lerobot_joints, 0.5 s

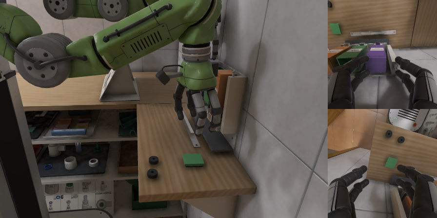R joints 3 -13 51 79 123 146 13, 486 -211 163, 8 3 -100, -27 96 1, 68, tips 18 -42 146, 18 42 146, -18 41 146, -18 -41 146. L joints -10 11 65 39 54 -141 -30, 600 110 265, 11 0 -99, 7 100 1, 59, tips 18 36 146, 18 -38 146, -18 -37 146, -18 41 148. Torso joints 798. Base. Camera 344 -684 404, 12 91 -40, 99 -12 2
{"right_j1.pos": 3.0, "right_j2.pos": -13.4, "right_j3.pos": 51.4, "right_j4.pos": 78.8, "right_j5.pos": 123.5, "right_j6.pos": 146.2, "right_j7.pos": 13.5, "right_grip.pos": 54, "right_thumb_x.pos": 18.4, "right_thumb_y.pos": -42.0, "right_thumb_z.pos": 146.3, "right_index_x.pos": 18.4, "right_index_y.pos": 41.6, "right_index_z.pos": 146.3, "right_middle_x.pos": -18.4, "right_middle_y.pos": 41.3, "right_middle_z.pos": 146.2, "right_ring_x.pos": -18.4, "right_ring_y.pos": -41.2, "right_ring_z.pos": 146.4, "left_j1.pos": -9.9, "left_j2.pos": 11.4, "left_j3.pos": 65.2, "left_j4.pos": 39.4, "left_j5.pos": 53.9, "left_j6.pos": -141.3, "left_j7.pos": -29.8, "left_grip.pos": 46, "left_thumb_x.pos": 18.3, "left_thumb_y.pos": 36.1, "left_thumb_z.pos": 146.2, "left_index_x.pos": 18.4, "left_index_y.pos": -38.4, "left_index_z.pos": 146.2, "left_middle_x.pos": -18.4, "left_middle_y.pos": -37.2, "left_middle_z.pos": 146.2, "left_ring_x.pos": -18.4, "left_ring_y.pos": 40.6, "left_ring_z.pos": 147.8, "t1.pos": 797.8, "forward.pos": 0.0, "left.pos": 0.0, "turn_left.pos": 0.0}

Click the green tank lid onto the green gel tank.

{"right_j1.pos": 0.5, "right_j2.pos": -8.4, "right_j3.pos": 42.6, "right_j4.pos": 71.9, "right_j5.pos": 138.2, "right_j6.pos": 129.6, "right_j7.pos": -14.1, "right_grip.pos": 54, "right_thumb_x.pos": 18.4, "right_thumb_y.pos": -42.4, "right_thumb_z.pos": 146.3, "right_index_x.pos": 18.4, "right_index_y.pos": 42.1, "right_index_z.pos": 146.3, "right_middle_x.pos": -18.4, "right_middle_y.pos": 41.3, "right_middle_z.pos": 146.2, "right_ring_x.pos": -18.4, "right_ring_y.pos": -41.2, "right_ring_z.pos": 146.4, "left_j1.pos": 1.7, "left_j2.pos": -13.6, "left_j3.pos": 81.8, "left_j4.pos": 50.5, "left_j5.pos": 60.9, "left_j6.pos": -148.3, "left_j7.pos": -33.1, "left_grip.pos": 46, "left_thumb_x.pos": 18.3, "left_thumb_y.pos": 36.7, "left_thumb_z.pos": 146.2, "left_index_x.pos": 18.4, "left_index_y.pos": -37.5, "left_index_z.pos": 146.1, "left_middle_x.pos": -18.4, "left_middle_y.pos": -37.6, "left_middle_z.pos": 146.2, "left_ring_x.pos": -18.4, "left_ring_y.pos": 38.2, "left_ring_z.pos": 146.7, "t1.pos": 797.9, "forward.pos": 0.0, "left.pos": -0.2, "turn_left.pos": 0.0}
